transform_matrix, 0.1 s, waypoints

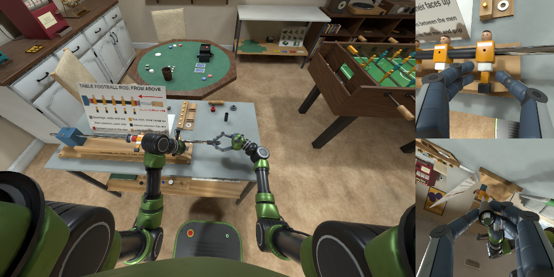R 552 -11 868, 5 98 -20, -86 -6 -50, 12, tips 0 -15 144, 12 15 146, -12 14 146. L 502 193 895, 54 23 -81, -3 -95 -30, 34, tips 0 26 145, 12 -25 147, -12 -25 146. Base. Camera 105 5 1543, 57 4 -82, 6 -100 0
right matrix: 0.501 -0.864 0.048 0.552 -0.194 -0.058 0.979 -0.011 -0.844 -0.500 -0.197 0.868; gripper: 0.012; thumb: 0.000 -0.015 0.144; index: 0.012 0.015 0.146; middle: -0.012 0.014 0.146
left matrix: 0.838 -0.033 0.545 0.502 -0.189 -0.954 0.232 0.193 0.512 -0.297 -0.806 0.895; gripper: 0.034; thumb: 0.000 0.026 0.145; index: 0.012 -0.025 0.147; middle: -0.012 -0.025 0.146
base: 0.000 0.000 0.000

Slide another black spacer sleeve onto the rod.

right matrix: 0.501 -0.864 0.048 0.552 -0.194 -0.058 0.979 -0.011 -0.844 -0.500 -0.196 0.868; gripper: 0.016; thumb: 0.000 -0.017 0.145; index: 0.012 0.017 0.147; middle: -0.012 0.017 0.146
left matrix: 0.838 -0.033 0.545 0.502 -0.189 -0.954 0.232 0.193 0.512 -0.297 -0.806 0.894; index: 0.012 -0.024 0.146; middle: -0.012 -0.024 0.146
